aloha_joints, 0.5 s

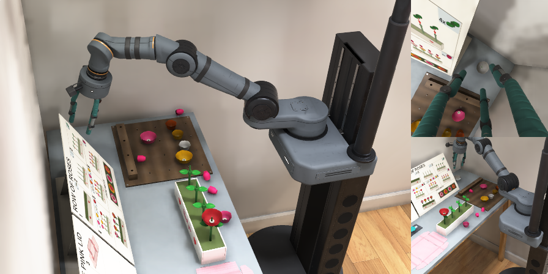R joints 8 10 54 40 -24 84 64, 757 -194 163, 26 -9 -96, 93 -26 27, 68. Torso joints 714. Base. Camera 821 1331 1332, -23 -74 -63, -96 27 5
[0.138, 0.169, 0.938, 0.695, -0.424, 1.459, 1.122, 0.53, 0.714, 0.000, 0.000, 0.000]

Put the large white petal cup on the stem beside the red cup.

[0.128, 0.228, 1.130, 0.678, -0.316, 1.201, 1.192, 0.53, 0.714, 0.000, 0.000, 0.000]
